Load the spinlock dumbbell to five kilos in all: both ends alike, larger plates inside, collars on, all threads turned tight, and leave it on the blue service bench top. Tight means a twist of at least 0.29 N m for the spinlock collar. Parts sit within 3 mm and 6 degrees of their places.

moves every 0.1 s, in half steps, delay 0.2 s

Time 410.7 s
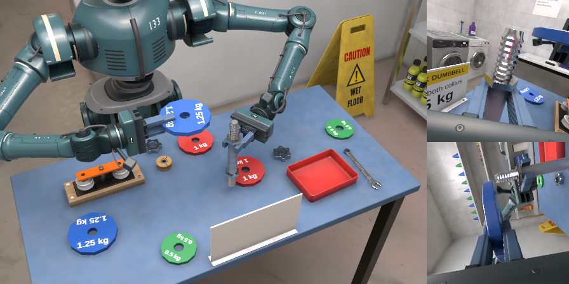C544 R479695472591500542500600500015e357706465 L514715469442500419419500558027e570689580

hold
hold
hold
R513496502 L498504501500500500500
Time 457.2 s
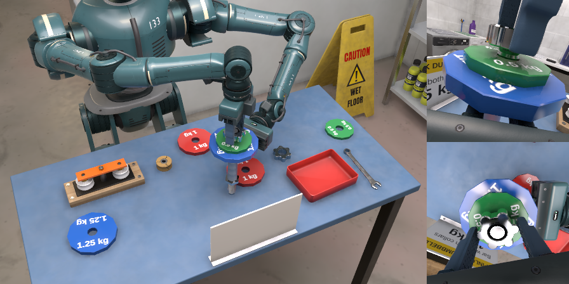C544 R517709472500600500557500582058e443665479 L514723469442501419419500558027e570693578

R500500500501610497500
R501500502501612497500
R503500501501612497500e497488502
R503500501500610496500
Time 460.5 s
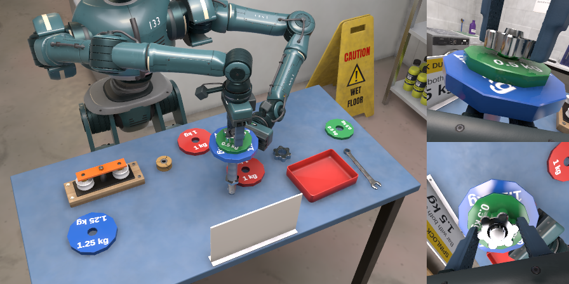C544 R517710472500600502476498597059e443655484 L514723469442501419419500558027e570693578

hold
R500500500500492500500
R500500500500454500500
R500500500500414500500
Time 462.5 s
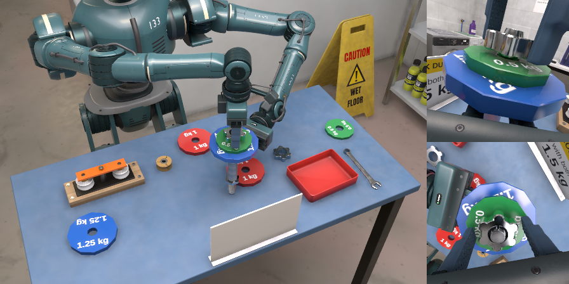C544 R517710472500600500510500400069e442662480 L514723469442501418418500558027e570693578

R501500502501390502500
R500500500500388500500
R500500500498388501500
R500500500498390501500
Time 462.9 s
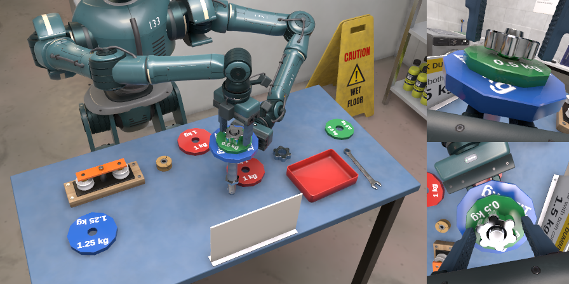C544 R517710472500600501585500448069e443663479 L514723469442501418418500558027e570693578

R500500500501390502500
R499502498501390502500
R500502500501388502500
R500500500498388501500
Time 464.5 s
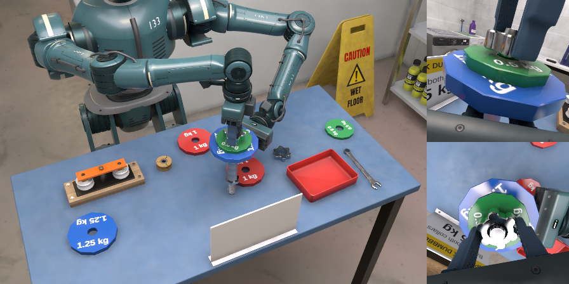C544 R517710472500600500528500596052e443666479 L514723469442501418418500558027e570693578

R500500500499548498500
R500500500499590498500
R500500500501608497500
R500500500501612497500
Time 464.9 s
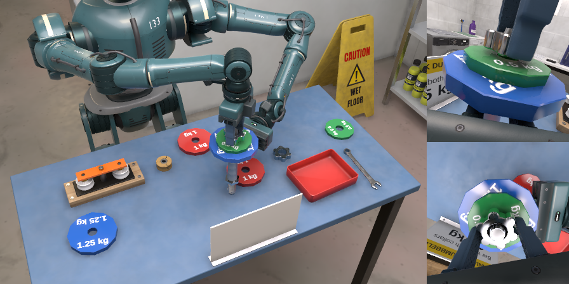C544 R517710472500600500558500581052e443665479 L514723469442501419419501558027e570693578

R500500500501614497500
R503500501501614497500
R503500501501612497500
R503502501500612496500e495488499
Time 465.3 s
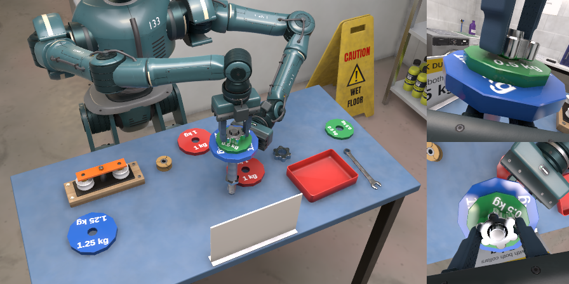C544 R517711472499600500599501512052e443665479 L514723469442500419419500558027e570693578

R503502501500614496500
R503502501500614496500
R504502500498612497500
R504502500498612497500
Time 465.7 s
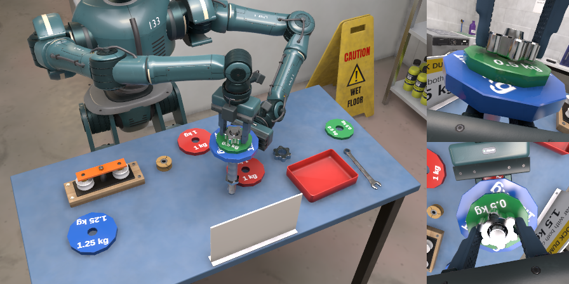C544 R516711472499600501575502434052e443663480 L514723469442500419419500558027e570693578

R504502500497614495500
R503502498497614495500
R505502497496614498500
R505502497496614498500
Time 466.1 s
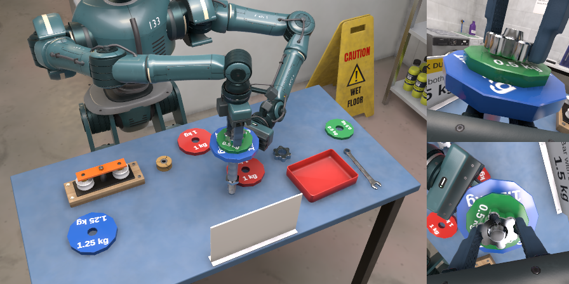C544 R516711473500600502502502400052e442662480 L514723469442500418418500558027e570693578

R503502498496614498500
R502502496496614498500
R502502496497612499500
R502502496497614499500
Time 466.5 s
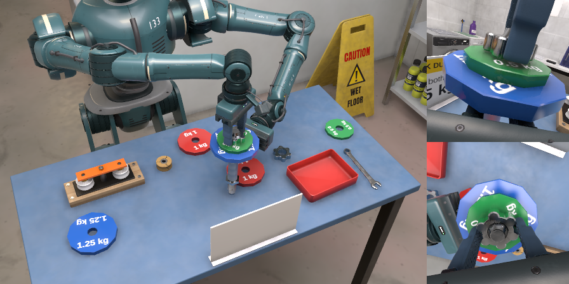C544 R517711473500600501427501432052e442661480 L514723468442500418418500558027e570693578

R502502496497614499500
R500502496498614497500
R500502496498614497500
R502502496499614498500e500484507
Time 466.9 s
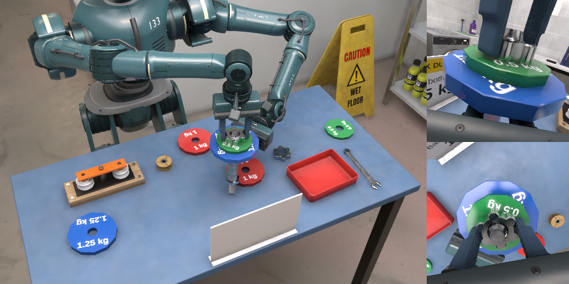C544 R517711473500600501400499508052e443659481 L514723468442501418418500558027e570693578

R502502496499612498500
R502502496496612498500
R500502496496614498500
R501502495496606498500
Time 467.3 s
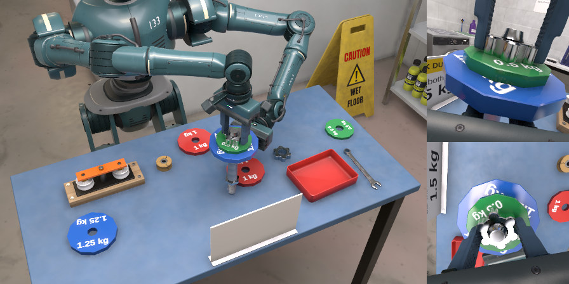C544 R517711473499600501439499579052e443656483 L514723469442501418418501558027e570693578

R501502495499570498500
L499502503
L499500503
hold
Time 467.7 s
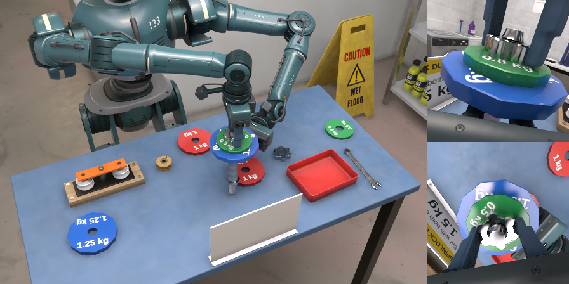C544 R517711472500600501484499599052e443655483 L514723468441500419419501559026e570693578

R501502497499504498516
hold
R500500500
hold
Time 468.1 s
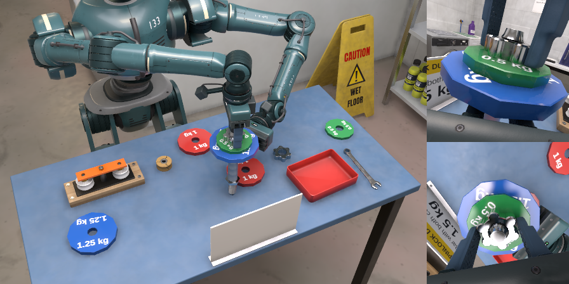C544 R517712472500600501486500599065e443655483 L514723468442500419419501558026e570693578

hold
R498492501
R498482501
R495470499500498500500
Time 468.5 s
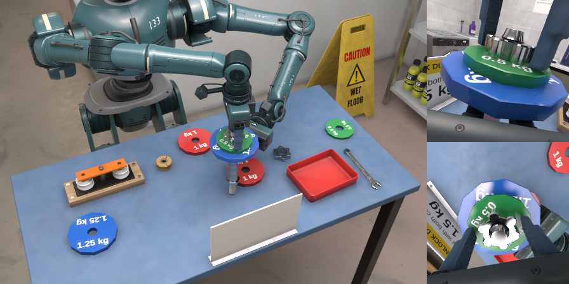C544 R517711472501600500486500599068e442655483 L514723468442500419419501558026e570693578

R488466496500494500500
R474474488500486500500
R458490481500480500496
R440512471500472500500 L497496499
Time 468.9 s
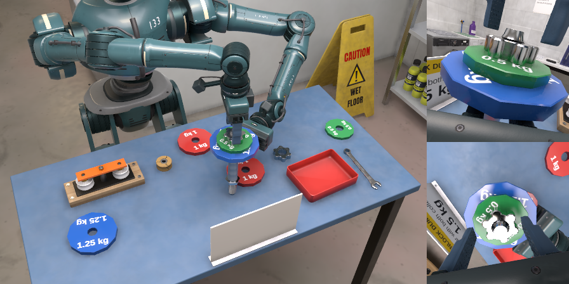C544 R514705471501600500481500598068e440651482 L514723469442500419419501558026e570693578

R428532467501466502500 L495492499502500499500
R422544464499462503500 L488488496504500495500
R420546465498462501500 L480482491507502489500
R417546464500462500500 L470480485507502481500
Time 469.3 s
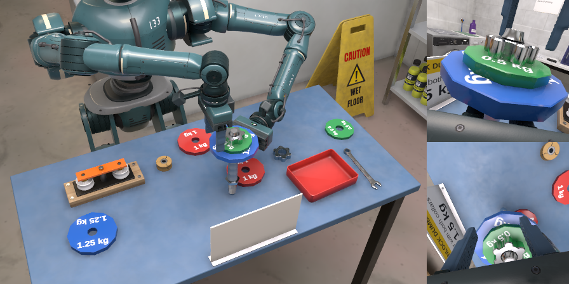C544 R500711464500600500458500591064e425650472 L513723468442503418418501558026e570693578

R417546464501462502500 L461478482509502476500
R415546465501462502500 L455484480511502472500
R418546466500462500500 L454492479512500469500
R418546466500462500500 L455498480510500470500
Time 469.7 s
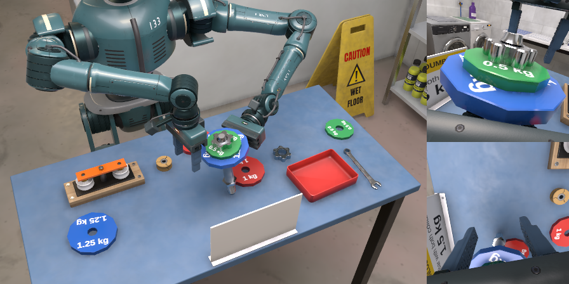C544 R482721457500600500434500575064e408653463 L506723464443522421420511560026e570687572

R418546466500462500500 L456500482507500470500
R418546466498462501500 L464494487506496471500
R418546466499462503500 L467494488503492470500
R416546467501462502500 L471494487498486471500
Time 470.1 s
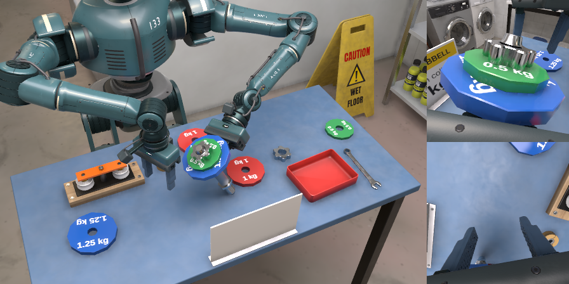C544 R465731449501600500416500554064e392659458 L497728460453543423423523560026e568684560

R416546467500462500500 L471498487495484473500
R418546466500462500500e431522502 L474500488491482473500
R419546467498462501500 L477498489489482471500
R426548470498464501500 L478500490489482471500
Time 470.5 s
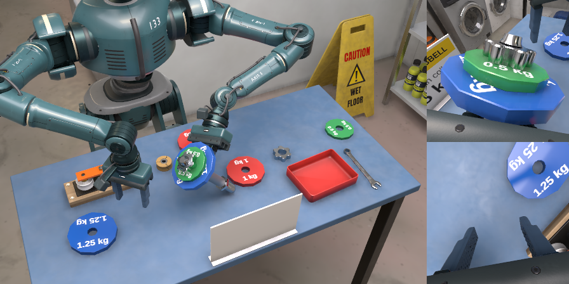C544 R447742441500600501404500528064e377664457 L491732457474552418424541550026e563689548

R435550474500470500500 L479500489487484471500e464526445
R453550480500478500500 L478506490488486470500e457534444
R467548488498484501500 L479510489493488469500e454524444
R484540496 L478514490497494469500e452510445
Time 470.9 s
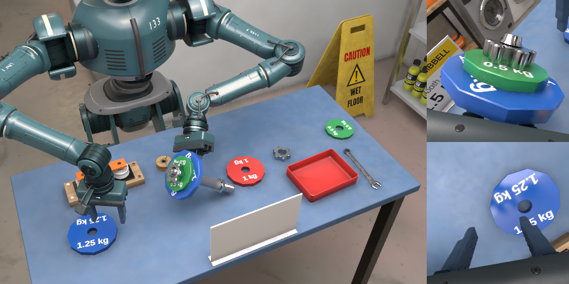C544 R434752435500600501400500506064e367670458 L486737454496551414430560539026e555696535

R493528500500498500500 L478518490502496468500e452504448
R499514503 L477520493505498469500e449504451
R499504503 L480522494507500470500e451504458
L485520498506502475500e460502468
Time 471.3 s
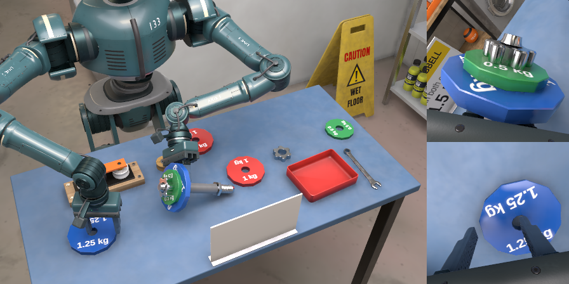C544 R432759434500600501400500502064e367673458 L482745452512554417444573539026e544698523

L488516500505502481500e469500477
L491508501502500487500e479502485
L496500500e486506492
L497496502e495504499
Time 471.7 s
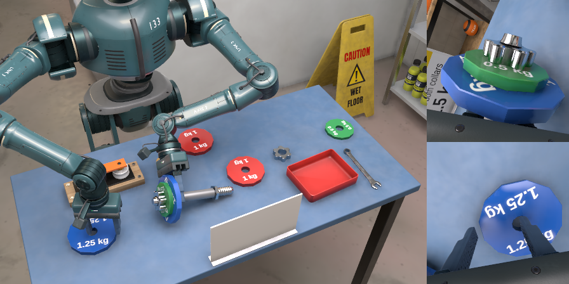C544 R432760434500600501400500502064e367674458 L479753451520557420456578544026e536700518

L498498504e497504499
L498500504e496500498
Le496500498
hold
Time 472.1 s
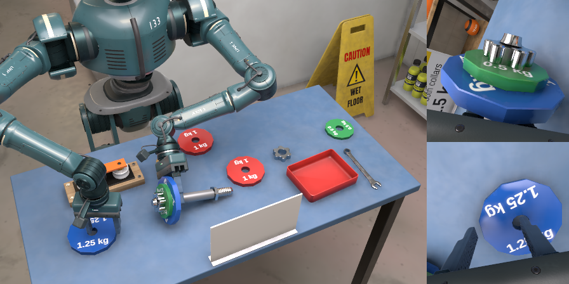C544 R432759435500600501400500502064e367674458 L479753451520556419456579543026e536700518

hold
L499510498501502497520
hold
hold
hold
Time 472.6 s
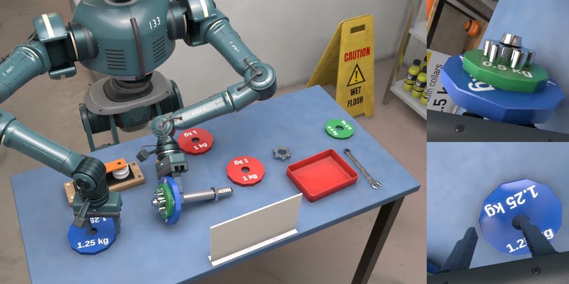C544 R432759435500600500400500502064e367673458 L480753450520555419457579543035e536700518

L497504507500500500500
hold
R501502502 L497502511
R502508503500502500500 L494494520
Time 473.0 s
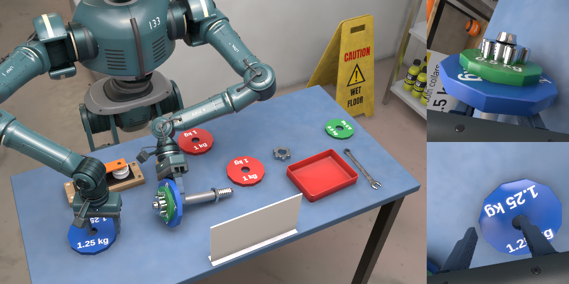C544 R432759435500600501400500502064e367673458 L479754450521555419456579543046e536700518

R501516506498504501500 L490484537
R501524506 L486472551
R503526505499502498500 L487468555
R502520503 L491474543
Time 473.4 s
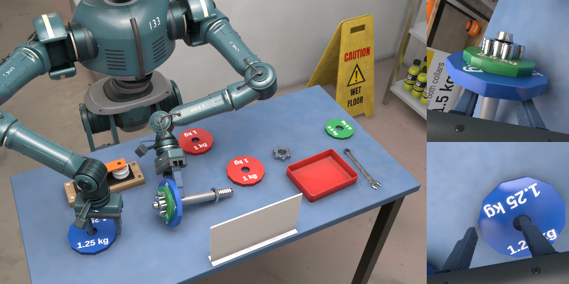C544 R432763436500600500400500504064e368675457 L477749457520555419457579543046e537699518

R500510500500500500470 L495486526
R499500498 L497496511
R500496500 L499496503500502500504
L500492500497506499500
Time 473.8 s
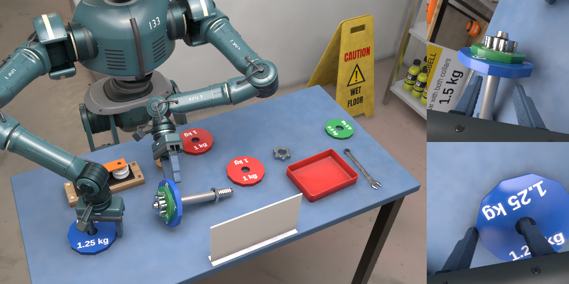C544 R432765436500600500400500505055e369676457 L476746463520555419457579543046e537698518

L503484501495512499500
L504474502490518499500
R502490499 L505462501488524500500
R502482499 L505456501486530499500
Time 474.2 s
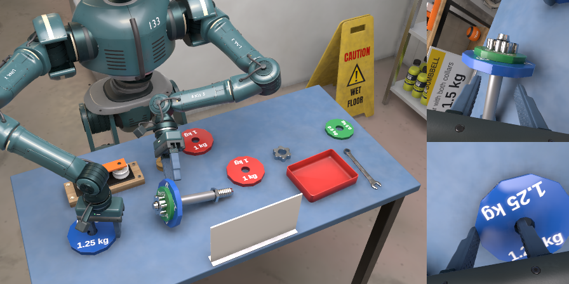C544 R432765436500600500400500504055e369676457 L476743463515553416460581544050e539696519

R503468501 L505452501483534499500
R502450503499496503500 L504450502481536500500
R506442506499488503500 L503450505484536500500
R507442507499482503500 L504450507484534500500
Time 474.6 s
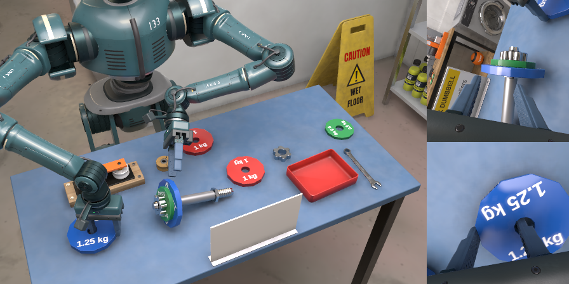C544 R432761436501600500400501503055e367674458 L477732463493541409472587541050e551687529

R509446511499474503500 L504450507483534499500
R513452513499468503500 L503450505481534500500
R514456515499464503500 L504450507482536502500
R515458517499462503500e508476502 L504452507484536500500
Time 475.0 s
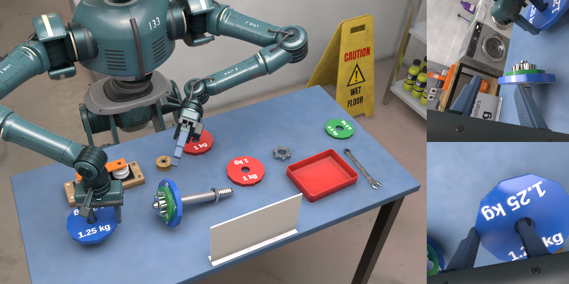C544 R434751438501600500401501485055e366670459 L478721464470530409482592536050e561682542

R515458517499462503500e513474502 L507454507483534499500
R515460517498462504500 L512462512481534500500
R514460515498462504500 L518472515482534502500
R515460517499464503500 L523482519484534500500
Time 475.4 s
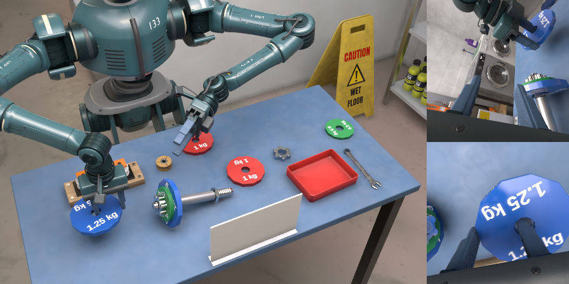C544 R438744441502600500410501457055e367667459 L480712466447518417491596527050e567681555

R514462515499466503500 L527490521486534499500
R513464513498468504500 L529496520486530499500
R513464513498468504500 L531498521486530499500e486592546
R514462515499466503500 L534496521484532500500e482576532
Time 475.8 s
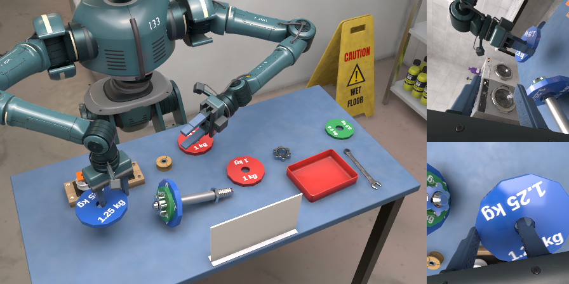C544 R441737444501600500424501435055e369664459 L486710470429510430497598518050e568698569

R514460515498464501500 L535494523482534502500e481566519
R514460515497464502500 L532496522482532502500e481554507
R515458517497462502500 L530496522484528500500e483540499
R515458517497462502500 L522496517488522500500e487528494
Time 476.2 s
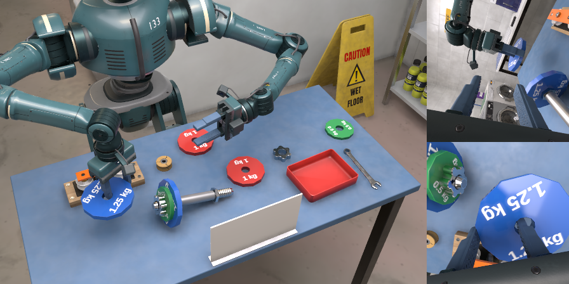C544 R444731448501600501444501417055e371662459 L494709474415503448500600507050e564712574

R514460515497462502500 L515496512493514500500e491520494
R514460515498462501500 L507496507496508500500e492514495
R515458517498462501500 Le493510497
R515458517497464502500 L498500501
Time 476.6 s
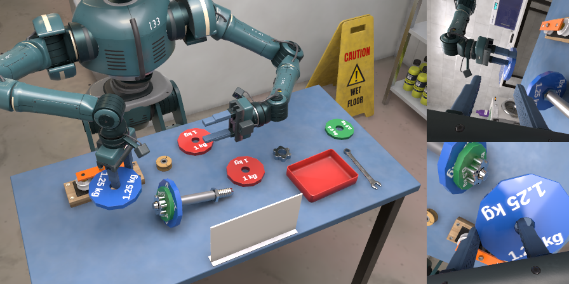C544 R447724451501600501470501405055e373659460 L497709477409500458500600500050e562717573

R515460517497462502500 L500500500
R517460516496462500500
R515460517497462499500
R516464518497462499500
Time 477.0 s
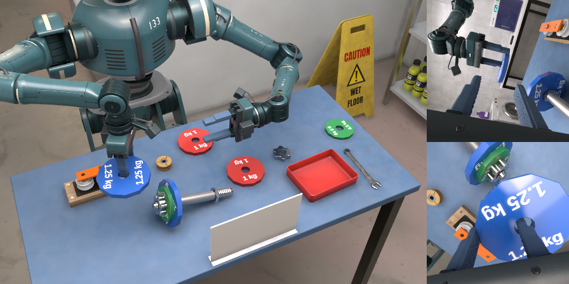C544 R450716454500600501498501400054e376657460 L497709477409500458500600500050e562717573

R519468519497464502500
R522476521496464500500
R525482525497462499500
R527490528497462499500
